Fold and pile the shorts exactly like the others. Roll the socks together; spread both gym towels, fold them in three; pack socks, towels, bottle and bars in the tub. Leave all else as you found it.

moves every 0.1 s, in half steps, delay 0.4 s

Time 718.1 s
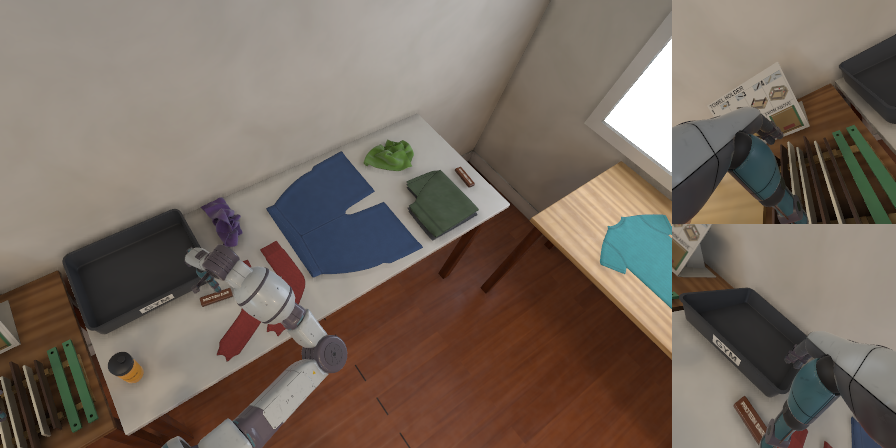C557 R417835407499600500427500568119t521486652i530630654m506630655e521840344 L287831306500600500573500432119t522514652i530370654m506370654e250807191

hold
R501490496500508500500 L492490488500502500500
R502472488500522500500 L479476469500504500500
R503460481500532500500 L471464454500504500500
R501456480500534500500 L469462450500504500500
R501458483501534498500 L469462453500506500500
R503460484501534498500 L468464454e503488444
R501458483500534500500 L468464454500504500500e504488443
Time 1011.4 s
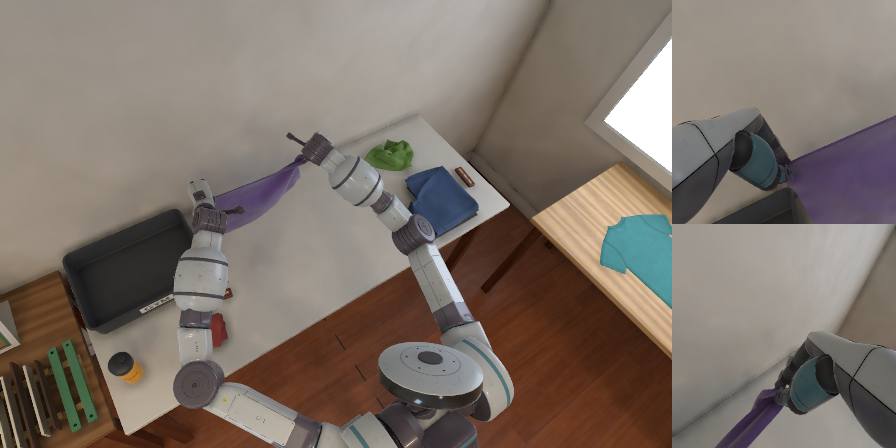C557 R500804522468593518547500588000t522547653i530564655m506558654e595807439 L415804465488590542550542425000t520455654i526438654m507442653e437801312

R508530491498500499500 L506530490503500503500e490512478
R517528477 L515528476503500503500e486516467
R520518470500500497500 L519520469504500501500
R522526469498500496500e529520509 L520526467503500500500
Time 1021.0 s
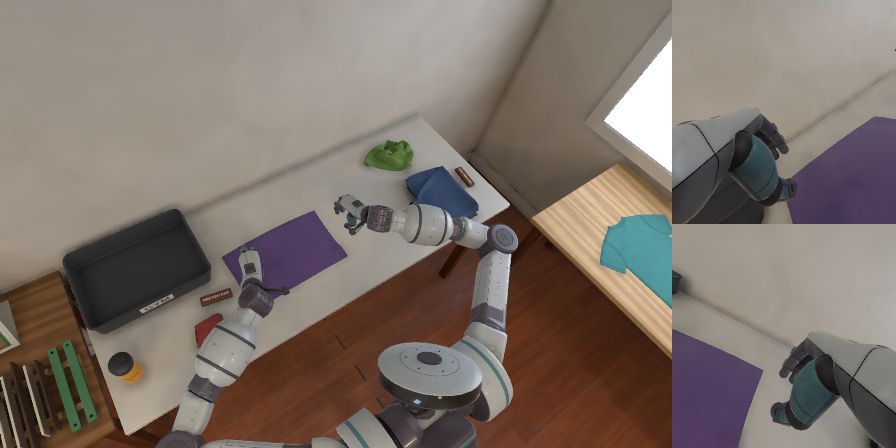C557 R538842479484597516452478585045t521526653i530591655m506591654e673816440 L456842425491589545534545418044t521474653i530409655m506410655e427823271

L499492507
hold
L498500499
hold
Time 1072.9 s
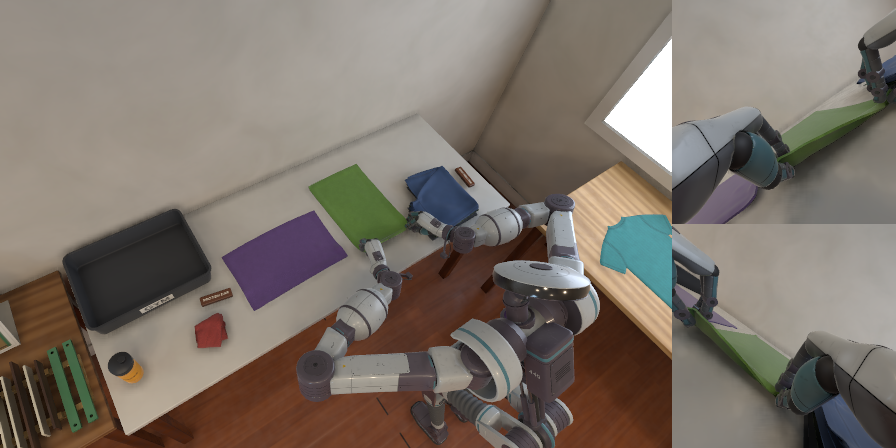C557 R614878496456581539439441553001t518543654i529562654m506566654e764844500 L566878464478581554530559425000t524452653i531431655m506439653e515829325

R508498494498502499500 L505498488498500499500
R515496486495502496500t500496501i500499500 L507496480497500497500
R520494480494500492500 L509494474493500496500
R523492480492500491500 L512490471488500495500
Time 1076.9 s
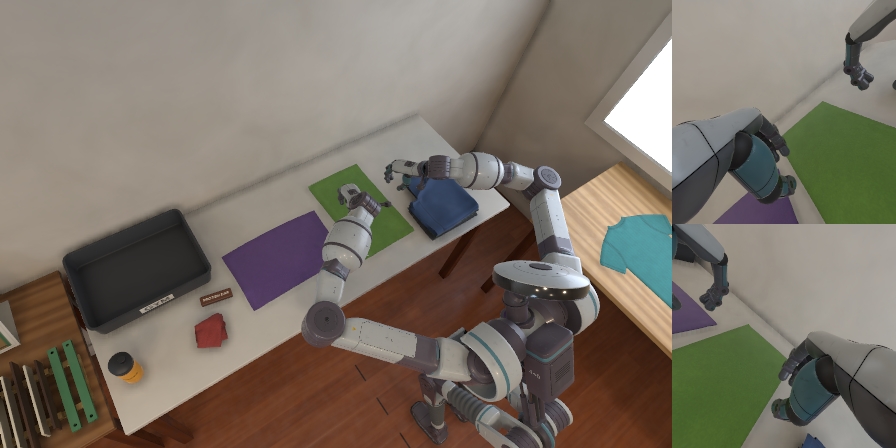C557 R594846528490599509425487565034t522531653i530585654m505585655e734815511 L544845494495599513537514408034t522470653i530414655m506415654e518798354

R462522554497504497500 L468524556496498499500
R453532568497504497500e445508503 L456534573496496499500e511508562
R452532569500504497500e446506501 L456534573497496497500e515508560
R454526566500506497500e445506500 L458528567498498499500e516510558
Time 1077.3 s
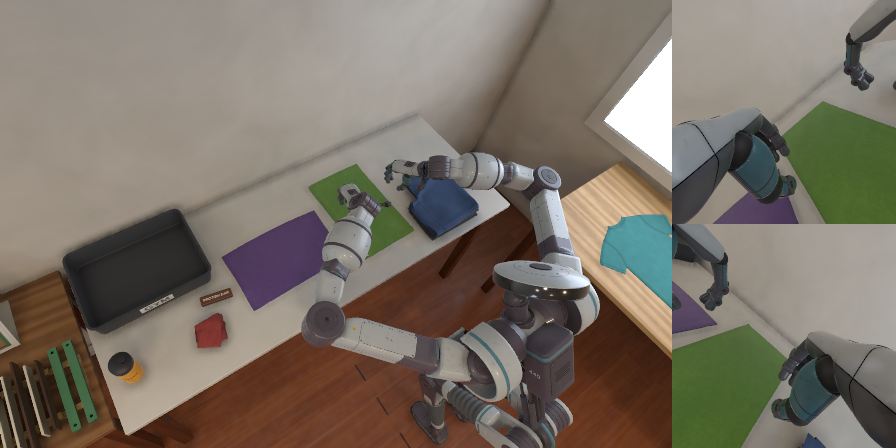C557 R593846528490599509426487565034t522531654i530585654m505585655e734815511 L544845494495599513537514408034t522470653i530414655m506415654e518798354

R455524562498506499500e440508499 L460526566497498500500e519514561
R455526564498504499500e442510497 L458528567497498500500e522514564
R454530566498504499500e439510495 L459530570498496499500e524516565
R454530566498504499500e434510494 L457534569497496500500e528518563
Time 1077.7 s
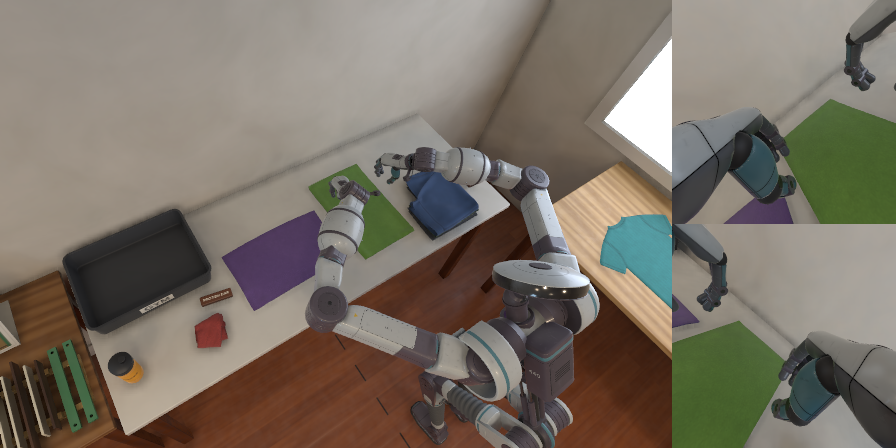C557 R583852542493600507427490568034t522531653i530585654m505585655e723817512 L535852509497599510539510408034t522470653i530414655m506415654e520800366

R455528564501506498500e434508491 L460530566497498500500e529518564
R464528551501504498500e444510492 L469528552e527518552
R473528538501504498500e455510491 L476528540500498500500
R478528531e462510492 L480528533
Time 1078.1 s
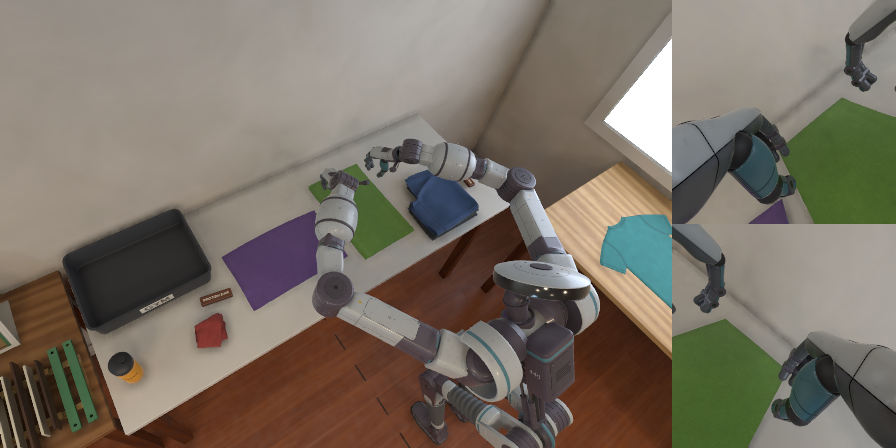C557 R574858556495600504429494571034t522531653i530585654m505585655e710818511 L526858523498600507541507409034t522470653i530414655m506415654e525803379

R478528531500502500500 L481528531500498500500
R477530533500502500500 L480532530499498502500
R477530533 L480532533499498502500
R477530530501504498500 L480530533500498500500
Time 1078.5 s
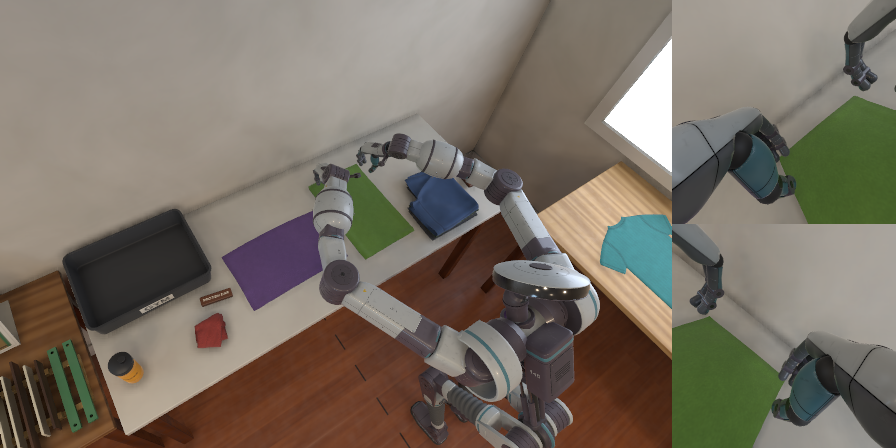C557 R567863565497600503431495572034t522531653i530585654m505585655e697820509 L520863533498600505542505409034t522470653i530414655m506415654e530807392

R480526530 L484526531500498500500
R487518518 L490514518
L498506506
hold
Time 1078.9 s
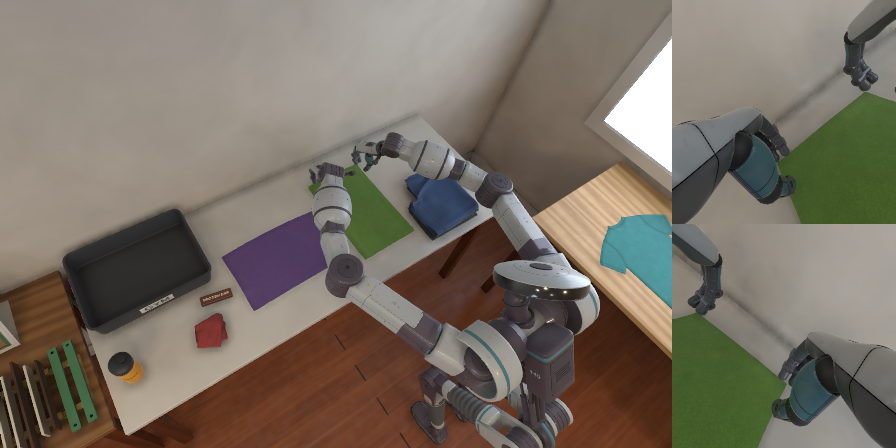C557 R562870573497600503432496574034t522531653i530585654m505585655e688823506 L515870541499600503543504410034t522470653i530414655m506415654e535811400

R500496497500500500500 L501498498
hold
R499502502
L499504502
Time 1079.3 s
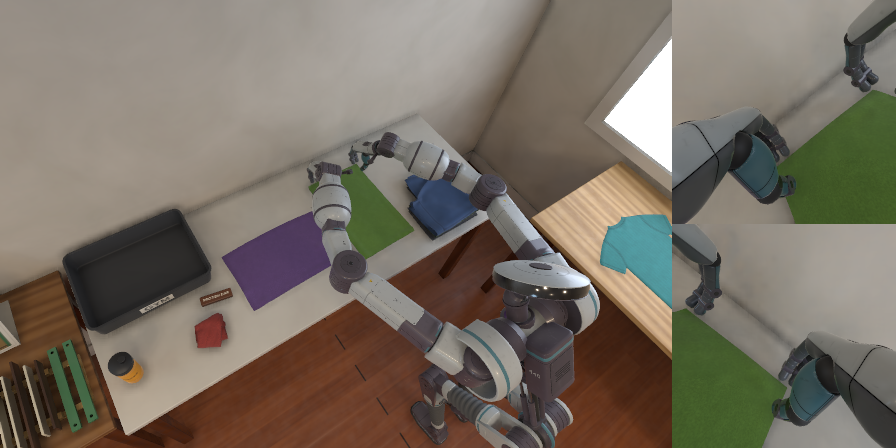C557 R560873576498600503433497574034t522531653i530585654m505585655e682824504 L513873544499600503544504410034t522470653i530414655m506415654e539814405

R498510499 L499510502
R497518497 L499520502498500499500
R497526497 L497526500
R497524497 L496524502
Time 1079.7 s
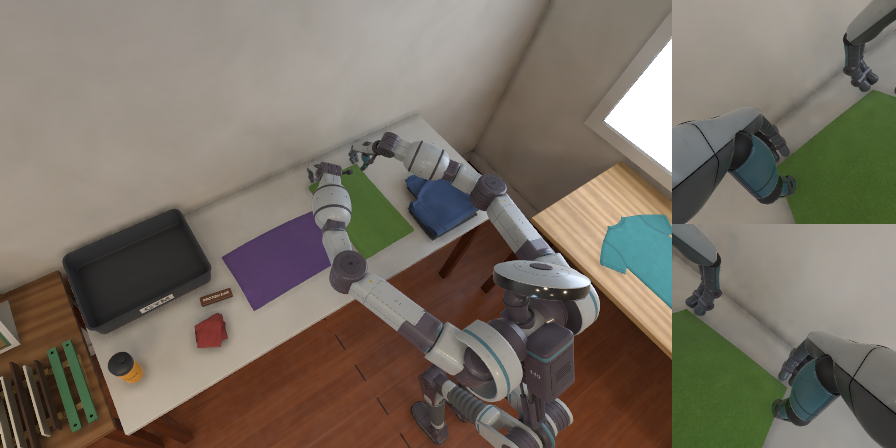C557 R560873576498600502433497574034t522531653i530585654m505585655e682824504 L513873544498600504544504410034t522470653i530414655m506415654e539814405

R500518497 L497516500
R500510497 L500510500
R500506500 L500508500
R500508500 L500508500
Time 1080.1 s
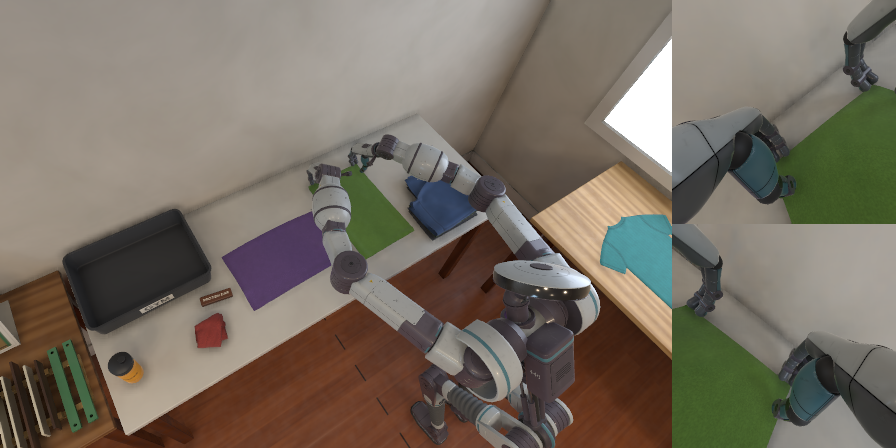C557 R559877576498600503433497574034t522531653i530585654m505585655e681826504 L513877544499600503544503410034t522470653i530414655m506415654e539816406

R500510500 L500508500
R500510500 L500508500
Lt500500501
Rt500499500 Li500501499
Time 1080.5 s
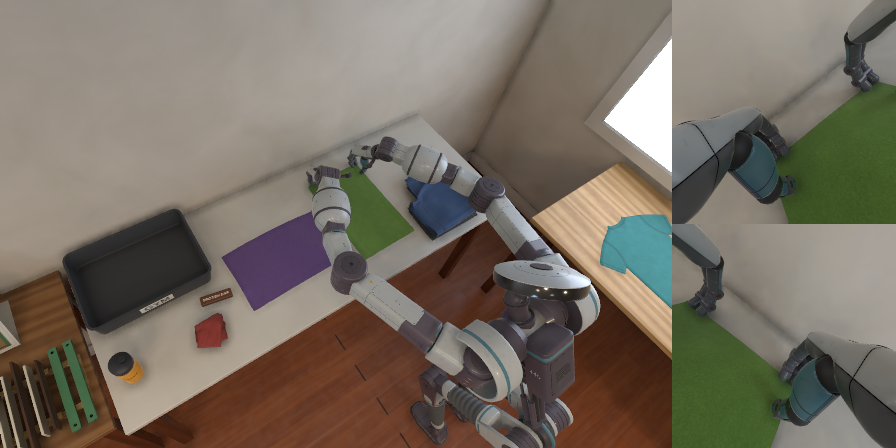C557 R559879575498600503433497574034t522531653i530585654m505585655e681828504 L513879544499600503544503410034t522470653i530414655m506415654e539818406

Rt500498500
hold
Lt500501500
Rt500502500i500498500m500496500 Lt500497500i500502500m500503500
R500508500t500504500i500496500m500494500 L500506500t500495500i500503501m500505500
R503508500i500496500m500494500 L500506497m500505500
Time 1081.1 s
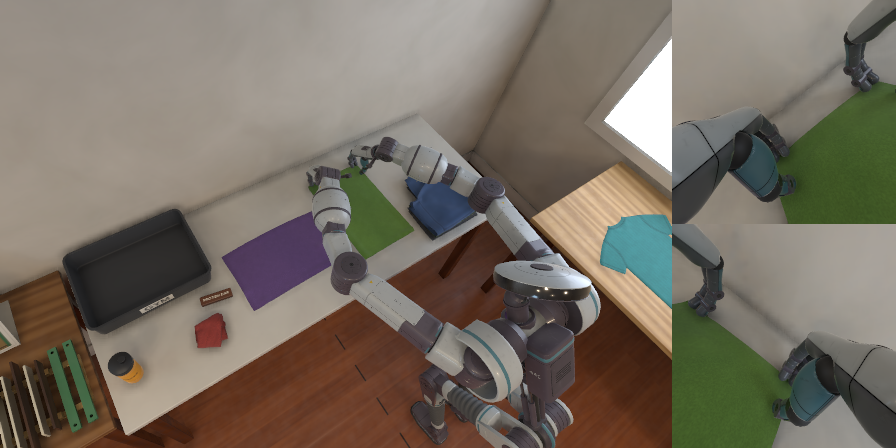C557 R559879575498600502433497574033t521532653i530585654m505585655e681828504 L513880544499600503544503410033t521469653i530415654m506415654e540818406

R504510498t500504500i500495500m500494499e512496505 L500508497t500495500i500504500m500505500e495492493
R504510498t500504500i500495500m500494500 L501508496t500495500i500506500m500505500
R504508498i500495500m500495500 L501508496t500495500i500506500m500505500
R504508498t500503500i500495500m500495500 L501508496t500494500i500506500m500505500
R505510497t500504500i500495500m500494500 L501508496t500494500i500507500m500505500
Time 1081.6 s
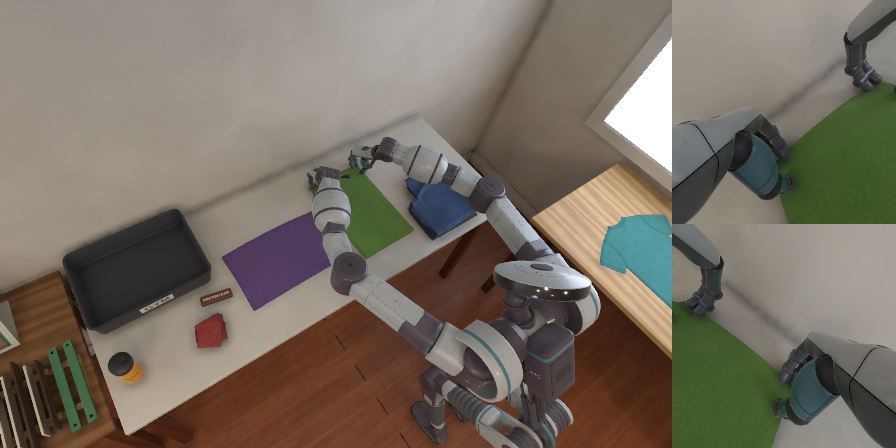C557 R559879575498600502433497574026t521534653i530581654m505579655e681828504 L513880544499600503544503410026t521465654i530418655m506420655e539818405

R505508497i500495500m500495500 L501506496t500494500i500507500m500505500
R505508497t501503501i500494500m500494500 L501508496t500493500i500507500m500505500
R504508498t500503501i500494500m500494500 L501508496t500493499i500508499m500505500
R505508497t500503501i500494500m500494500 L500506494t500493499i500508499m500506500
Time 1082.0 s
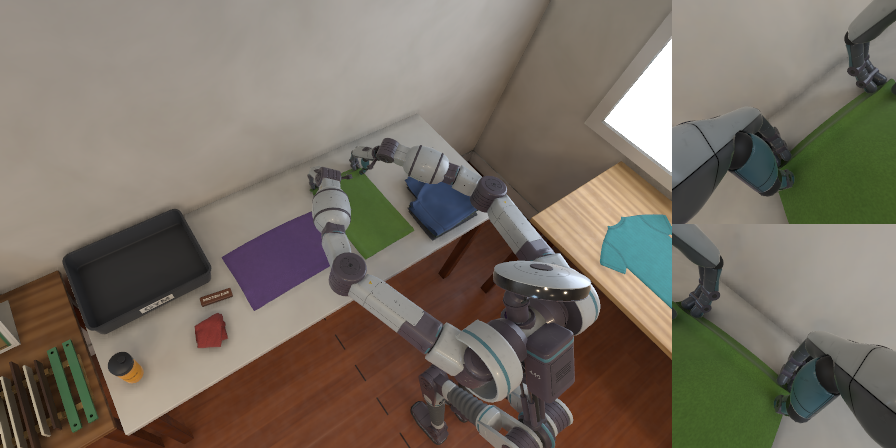C557 R560879574498600503433497574015t521539653i530575655m505573655e683827505 L513880543499600503544503410015t521460654i530424655m506426655e538817404

Rt500505500i500494500m500494500 L500508494t501492499m500506500
Rt500505500i500493499 Lt501497499i499503499m500507499
Rt500506500i500493499 Lt501492498i499507498m500503499
Rt501506498m501496498 Lt502482494i499514495m501506496
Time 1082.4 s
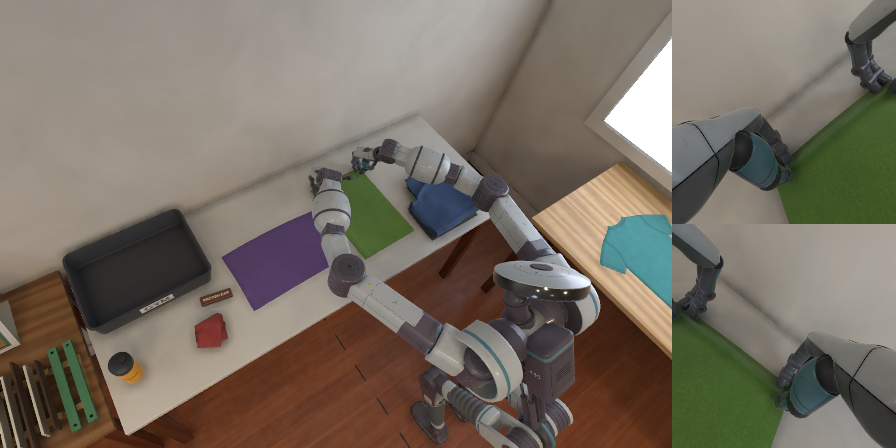C557 R561879573498600503433496574003t521544653i530569655m505566655e685827505 L514880542499600503543503410003t521455654i530431656m506431655e537817403

Rt502517494i499487495m501493496 Lt503472490i499521492m501508495
Rt503526490i498480492m501490494 Lt504468488i498522491m501510495
Rt503531488i498479491m501489494
Rm501490495
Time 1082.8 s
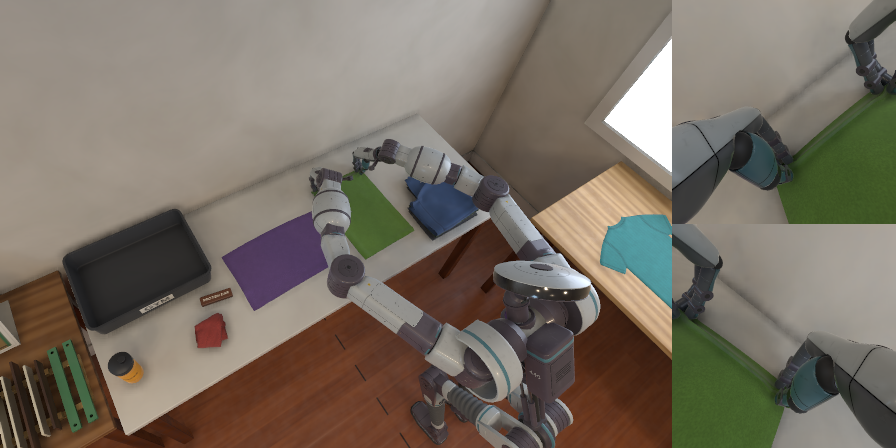C557 R561879573498600503433496574000t521546655i531566656m505563656e686827505 L514880541499600503544503410001t520455654i530432656m505435655e537817402

Ri499479491
R503510503
hold
R504502501502500501500 L497500497502500501500
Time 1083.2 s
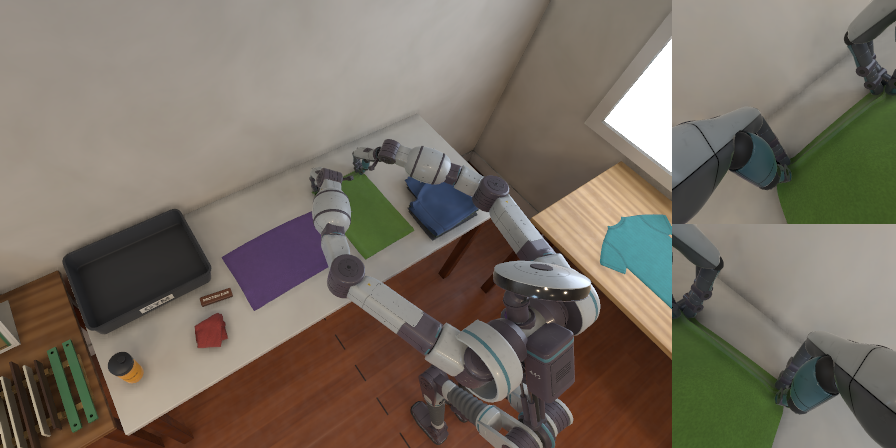C557 R561879572497600503433496574000t521546654i530565655m505561655e686827505 L515880541499600503544503410000t518454654i524433656m506436655e537817402

R508482497506500505500 L499482492506500505500
R512466492509500508500 L503468487510500506500
R515460486509500508500 L507460482510500506500
R517464483509500508500 L511464478510500506500
R518470482509500508500 L512470476512500505500
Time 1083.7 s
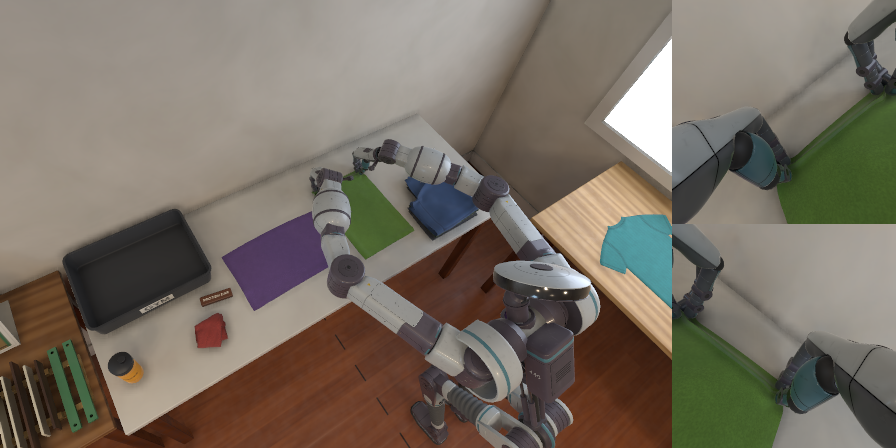C557 R561879572497600503433496574000t521546654i529565655m505560654e686827506 L515879541499600504544504410000t518454654i525433656m506436655e536816402

R516480485508500506500e540490508 L511478481510500503500e479484463
R509490492
hold
hold
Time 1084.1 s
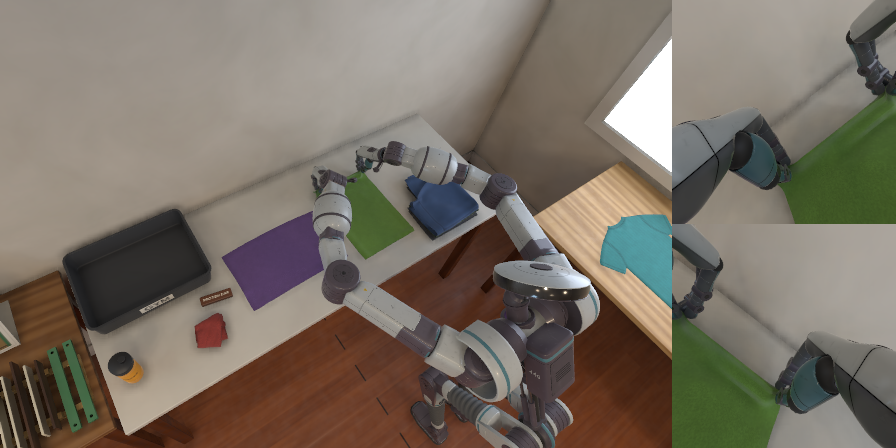C557 R563872569491599509434487574000t521546654i529565655m505560654e695826508 L516872538494599511543513411000t518454654i525433656m506435655e531813394

hold
L497500497
R504496501502500501500 L498496496
R511488491505500504500 L506490487505500504500
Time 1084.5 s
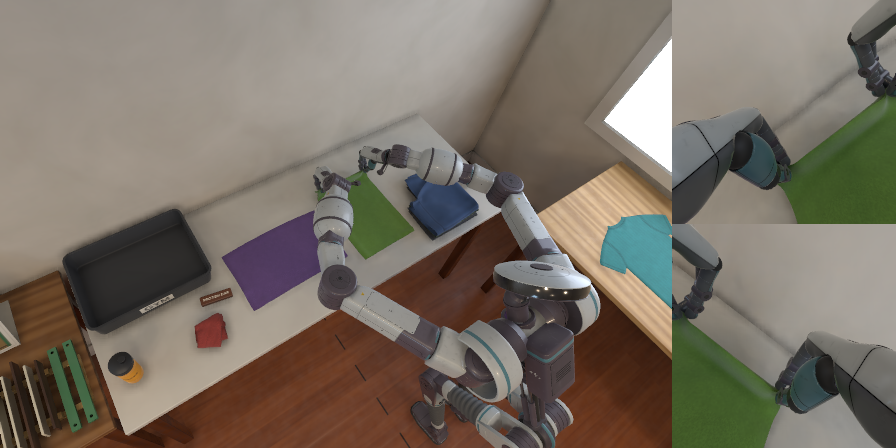C557 R565869567488598513434483573000t521546654i529565655m505560654e700825509 L518869536493598516543517411000t518454654i525433656m506435655e529811390

R518482479508500506500 L514482475509500505500
R526478470509500508500 L520478467512500505500
R527480465509500508500 L521476463512500505500
R527484465509500508500 L524482463512500505500e479494453
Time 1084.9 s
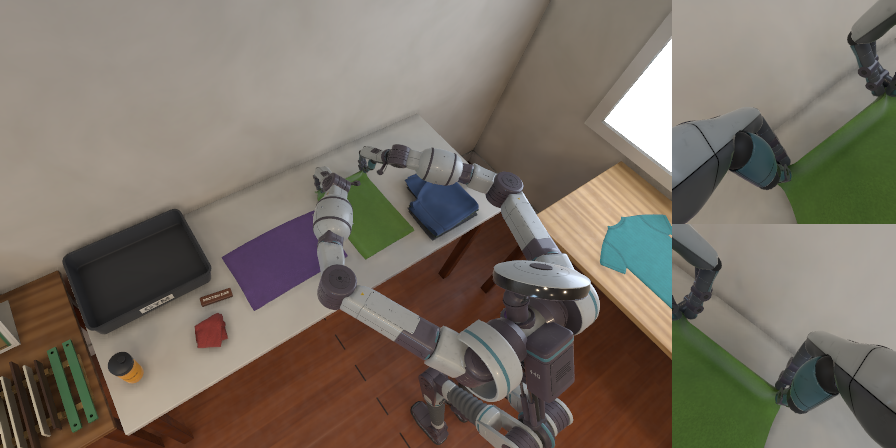C557 R565869567488598513434482573000t521546654i529565655m505560654e700825509 L518870536493599515543517411000t518454654i525433656m506435655e529811389

R527488465509500508500e550504503 L524486463512500505500
R528492464509500508500e548506502 L525490461510500506500
R528494461509500508500e547508501 L525492458510500506500
R529498459509500508500e545512499 L525496458512500505500
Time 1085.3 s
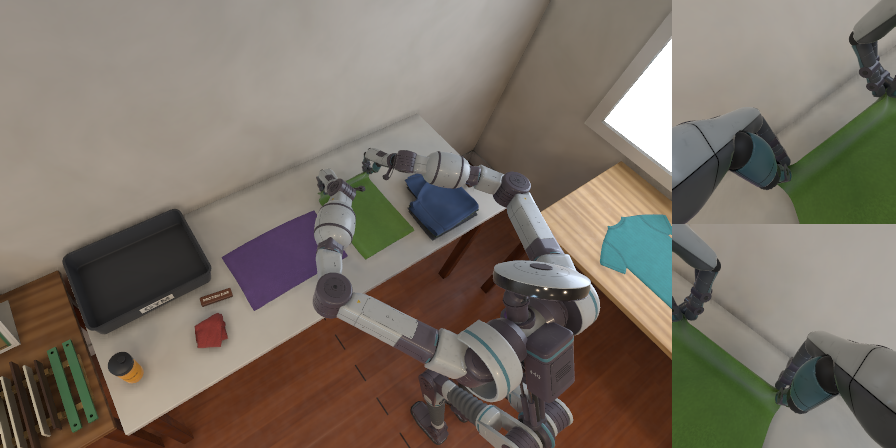C557 R569865561483597519435474572000t521546654i529565655m505560654e709826510 L522865530489597523542525413000t518454654i525432656m506435655e525811381

R529498459509500508500e544516498 L525498458512500505500
R530504462509500508500e541516498 L527504460512500505500
R528508464509500508500e539518497 L527506462512500505500
R526510464509500508500e535520496 L524510463510500506500
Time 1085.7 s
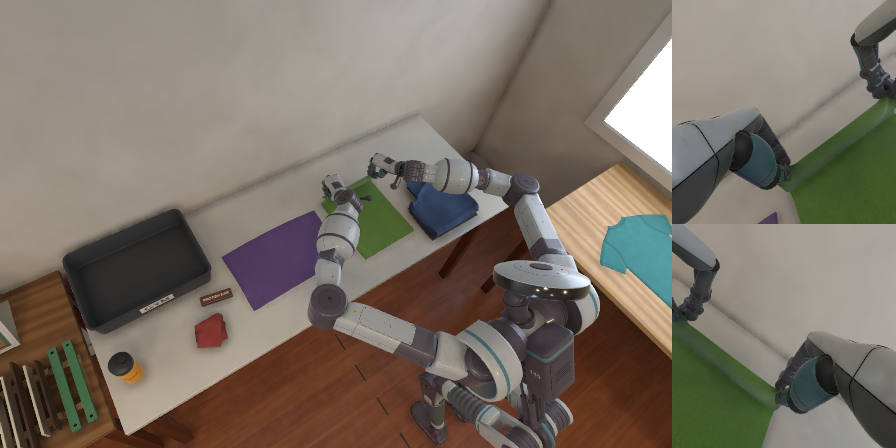C557 R574863553477594526437465570000t521546654i529565655m505560654e719827511 L528863522485594531541534415000t518454654i525432656m506435655e521811371

R524512465509500508500e534522495 L523512464510500506500
R523518467509500508500e532526493 L523518467512500505500
R523520470509500508500e531528492 L520518467512500505500
R519524472509500508500e528528492 L519522472512500505500
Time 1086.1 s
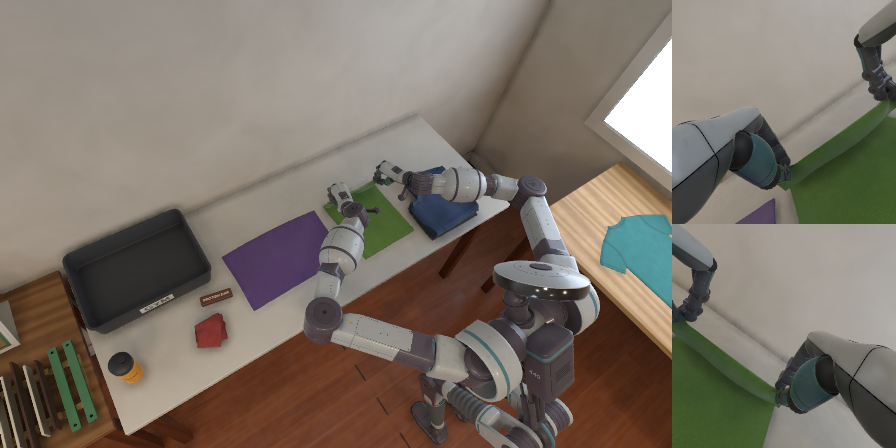C557 R580863545471590532440457567000t521546654i529565655m505560654e728831511 L533863514482590539540543419000t518454654i525432656m506435655e518815362

R518524473509500508500 L516526475510500506500
R515528479509500508500 L514528478510500506500
R513532482509500508500 L513530482512500505500
R510534485511500509500 L510534485512500505500
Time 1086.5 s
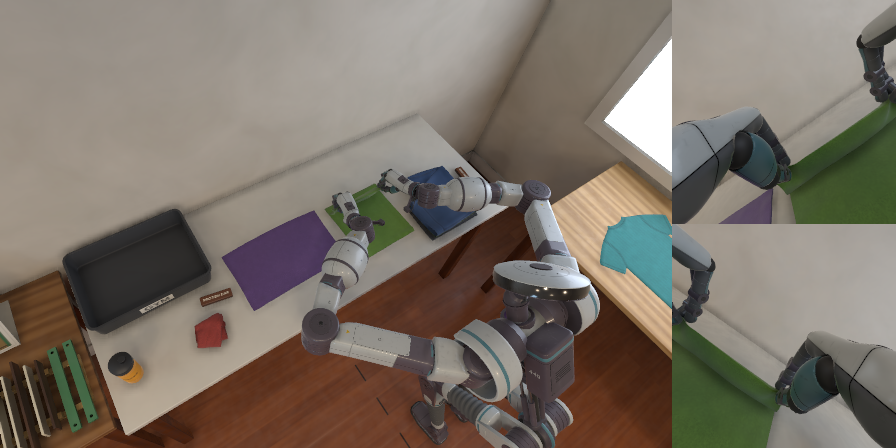C557 R585866538465586538443448564000t521546654i529565655m505560654e735836509 L538866507478586546538552423000t518454654i525432656m506435655e517821355

R508534488509500508500 L508536488510500506500
R505524494506500505500 L504524493507500504500
Re504502498 L503510497
hold
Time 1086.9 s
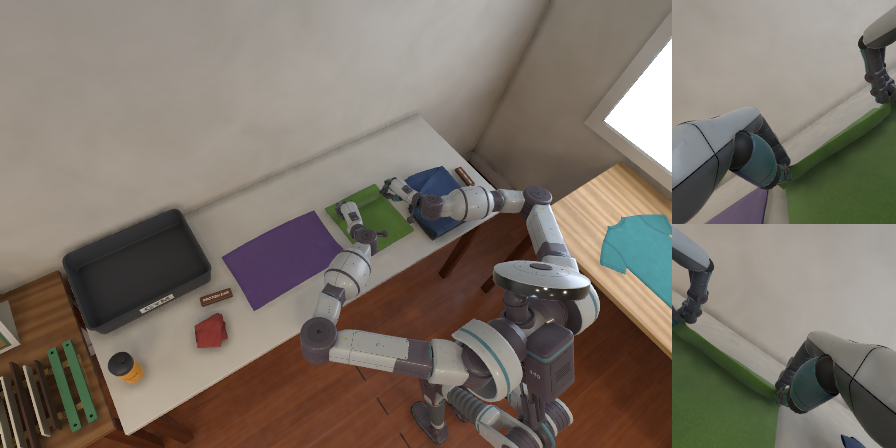C557 R588872534460581544446441560000t521546654i529565655m505560654e740843507 L541871503474581553535559428000t518454654i525432656m506435655e516828350

R500500500 L500500500
hold
hold
hold
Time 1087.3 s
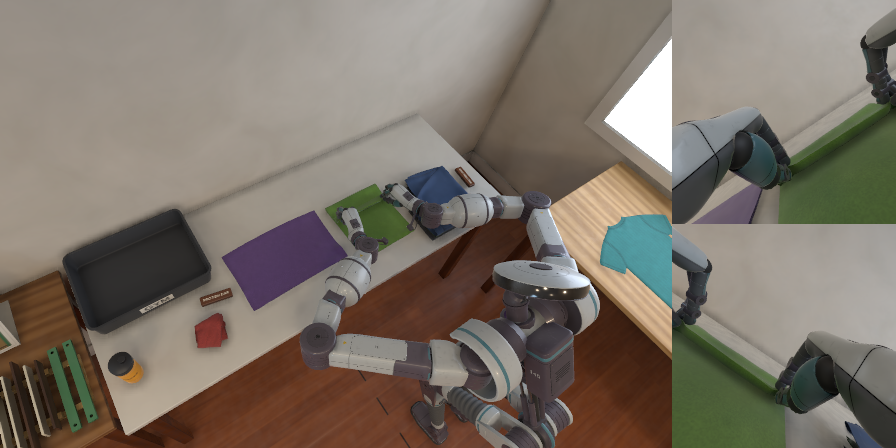C557 R589876532457577548449436557000t521546654i529565655m505560654e742848506 L542876501472577557534564431000t518454654i525432656m506435655e517834348

L498498499
hold
hold
hold
R502500501495500496500t503526489i500482492m501494496 L497500500496500499500t506473490i504521492m500508496
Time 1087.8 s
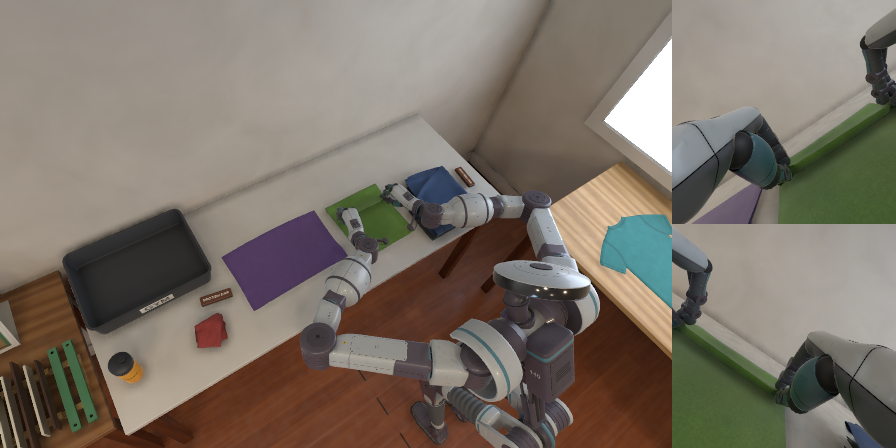C557 R589876532457577548449436557000t521546654i529565655m505560654e742848506 L542876501472577557534564431000t518454654i525432656m506435655e517834348

R503498503491500492500t502511495i501498498m501506499 L497498500490500497500t504488495i504508497m500498498
R503496503488500490500t500492499i500513500m501515500 L498496499485500493500t503508499i503489500m500484501e496468507
R503498500486500488500t499484500i499519501m501519501 L501498496484500491500t501516500i500483500m500479501
R503496497488500487500t500481501i499518500m500516500 L501496496482500493500t501518500i500482500m500485499
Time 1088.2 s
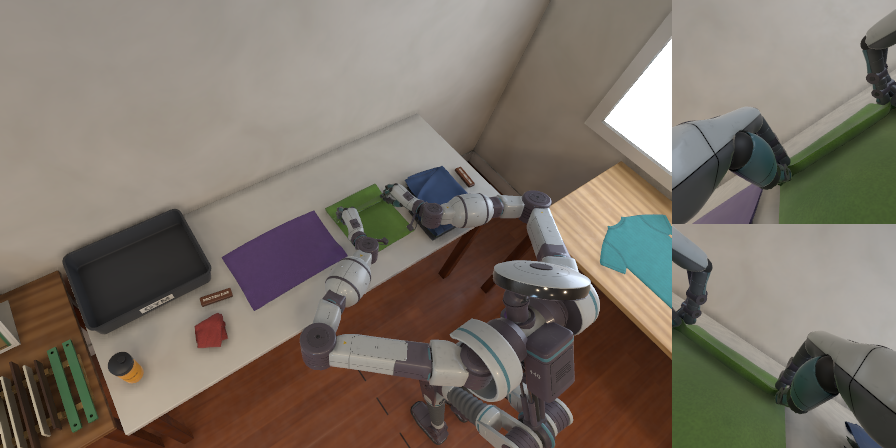C557 R589876532457577548449436557000t521546654i529565655m505560654e742848506 L542876501472577557534564431000t518454654i525432656m506435655e517834348

R503494497486500485500t500489500i500510499m500512500 L503496497481500492500t500511500i500490499m500493499
R503496497485500487500t500497500e488468508 L501496498482500490500t500503500i500497499m500499499
R501496498485500487500 L501494498484500491500t500499500
R501494498485500487500 L500494497482500493500e501464514
